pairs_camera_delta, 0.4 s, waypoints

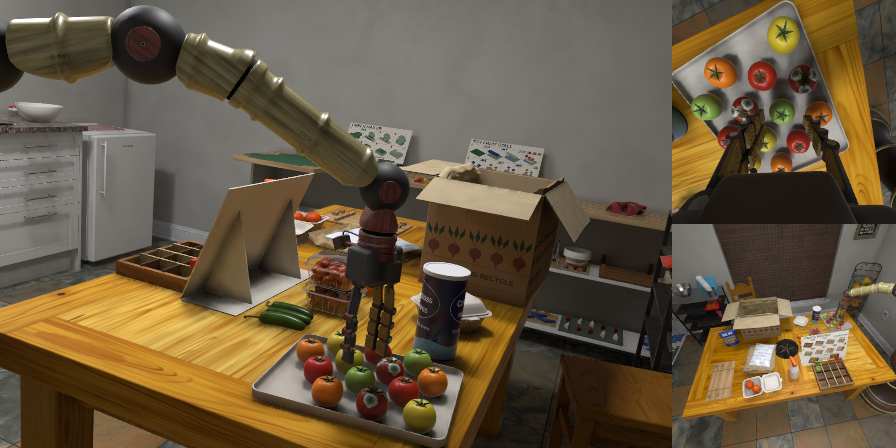R 47 210 1039, -11 97 22, -68 8 -73, 62. Base. Camera 1302, 11 -97 -22

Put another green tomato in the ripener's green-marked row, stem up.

position x=-1 y=+37 z=+10 rotation rx=-0.3 ry=+2.6 rz=+0.7
